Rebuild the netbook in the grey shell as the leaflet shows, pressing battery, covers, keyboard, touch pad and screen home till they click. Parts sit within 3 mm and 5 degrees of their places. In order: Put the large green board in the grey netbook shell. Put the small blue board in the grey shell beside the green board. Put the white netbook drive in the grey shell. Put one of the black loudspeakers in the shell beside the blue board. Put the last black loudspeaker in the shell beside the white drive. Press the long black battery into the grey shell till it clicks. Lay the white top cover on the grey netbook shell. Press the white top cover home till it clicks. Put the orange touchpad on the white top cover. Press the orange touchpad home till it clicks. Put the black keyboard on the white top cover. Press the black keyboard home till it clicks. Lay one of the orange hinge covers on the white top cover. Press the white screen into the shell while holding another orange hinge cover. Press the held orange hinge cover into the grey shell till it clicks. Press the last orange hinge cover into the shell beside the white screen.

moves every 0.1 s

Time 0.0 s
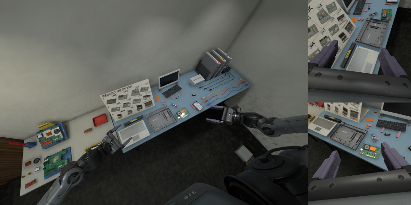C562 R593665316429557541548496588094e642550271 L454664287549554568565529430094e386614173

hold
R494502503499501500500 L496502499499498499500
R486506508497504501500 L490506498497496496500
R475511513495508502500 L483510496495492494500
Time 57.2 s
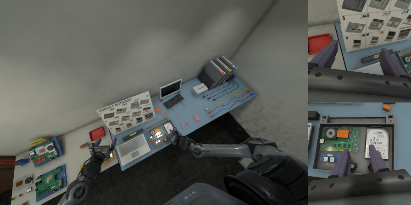C563 R531723294456576547573500569042e628631257 L425687276497563578600500504094e398618155

R439492501500470501500
R440493501500469500500
R440493500499469500500
R440493500499469500500
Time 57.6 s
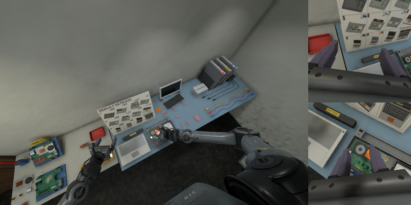C563 R504720294439576523534499594042e616634270 L426687276497563578600500504094e398618155

R441493500499469500500
R441493500499469501500
R442494500499469501500
R444496500500470500500
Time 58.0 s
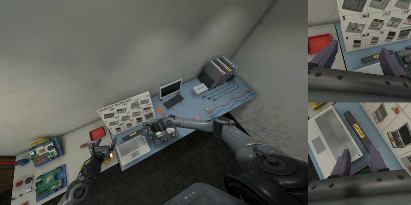C563 R478717294435575492487500599042e591636285 L426687276497563578600500504094e398618155

R448499500500472500500
R461506500499479500500
R476514500499487499500
R490518499500493499500
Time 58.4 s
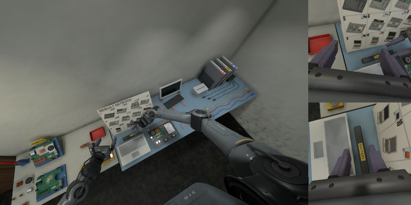C563 R460720294441575471456501590042e563632292 L425687277497563578600500504094e398618155

R497516500e483495501
R501512501e493496503
R501507501e497497502
R500504500e498498501
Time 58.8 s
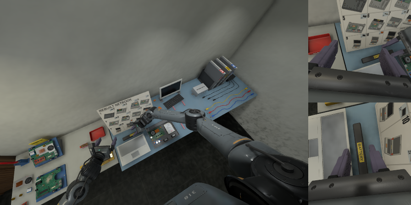C563 R459725294442576470454500589042e558630292 L426686276497563578600500504094e398618155

R500502500e499498502
hold
hold
hold
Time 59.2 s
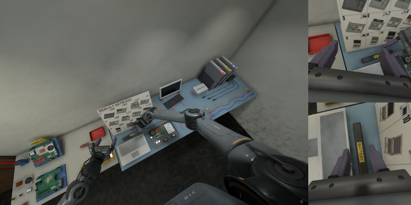C563 R459725294442576470454500589042e557630293 L426686276497563578600500504094e398618155

hold
R495509497
R490518493e478500492
R489519492e476499492
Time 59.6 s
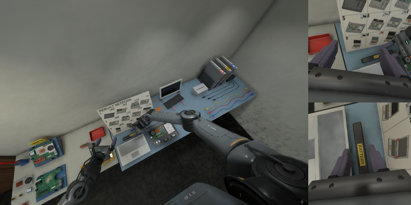C563 R456730292442575469454500589042e552630291 L425686276497563578600500504094e398618155

R493515497e480499492
R497513499e484500492
R499511499
R499506500
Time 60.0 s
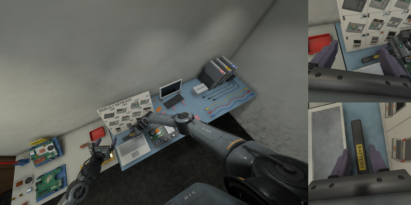C563 R455736292442576470454500589042e545630287 L425687276497563578600500504094e398618155

hold
hold
R500500500500500500460
R500500499500500500460
R500500499500500500460
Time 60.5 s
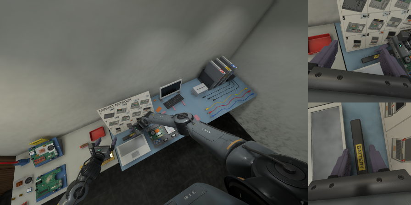C563 R455736292442576470454500589042e544630287 L426687276497563578600500504094e398618155

hold
hold
R500500501500500500469
hold
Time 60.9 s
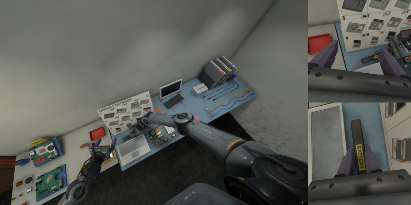C563 R455736292442576470454500589026e544630287 L426687276497563578600500504094e398618155

hold
R500500500
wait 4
R500497500
R500494500
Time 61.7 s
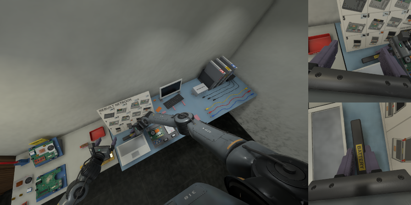C563 R455735292442576470454500589026e545630287 L426687276497563578600500504094e398618155

R500489501
R502485502
R511480504
R522477508
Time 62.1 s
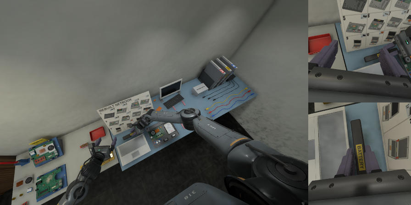C563 R459728293442576470454500589026e553628293 L425686276497563578600500504094e398618155

R536481516
R547487520
R552492521
R553495521
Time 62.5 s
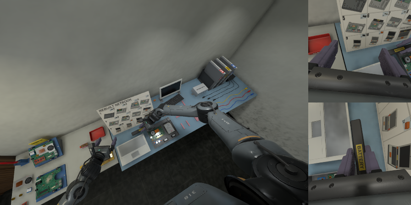C563 R479722302442576470454500589026e573624300 L426687276497563578600500504094e398617155

R552495522
R552495522
R551497521
R549500519
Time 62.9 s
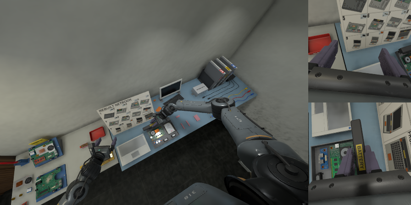C563 R503721311442576470454500589026e590618303 L426687276497563578600500504094e398618155

R538507515
R525513511
R511515505
R503515501
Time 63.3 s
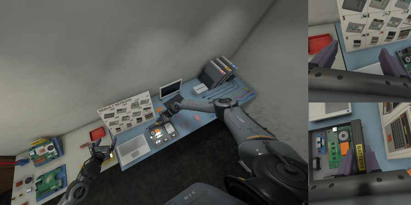C563 R512726315442575470454500589026e593618302 L425687276497563578600500504094e398618155

R500511500
R499506500
R500503501
R500502500
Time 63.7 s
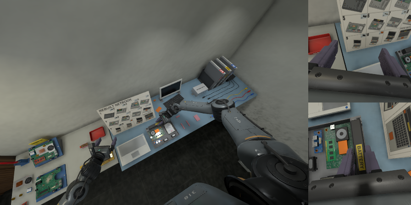C563 R512729315442576470454500589026e591620302 L426687276497563578600500504094e398618155

hold
hold
hold
R499501500500500501500
R499503500
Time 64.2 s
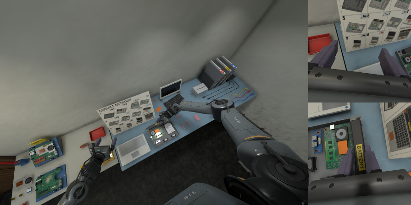C563 R512730315441575470454500589026e591620301 L426687276497563578600500504094e398618155

R499506500
R499508500
R500507500e494500501
R500505500e495498502
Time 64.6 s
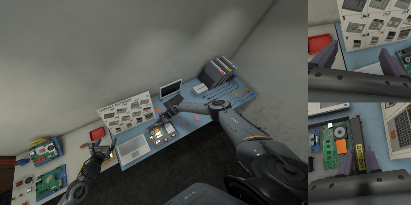C563 R511733315441575470454500589026e588621301 L426687276497563578600500504094e398618155

R500504501e496499501
R500506501501500500500e496501500
R500507500
R501509500
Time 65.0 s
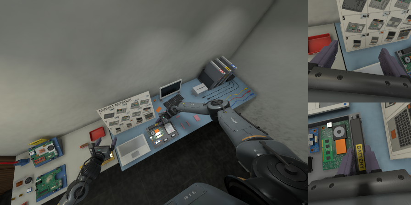C563 R511734315441575470454500589026e587621301 L426687277497563578600500504094e398618155

R501509500
R501507501
R501506501
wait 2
R501503501
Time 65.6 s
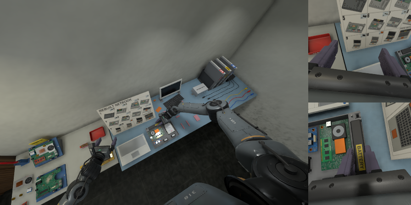C563 R511735315441575469454500589026e586622301 L426687276497563578600500504094e398618155

R501501501501500499510
R501501501501500499505
hold
hold
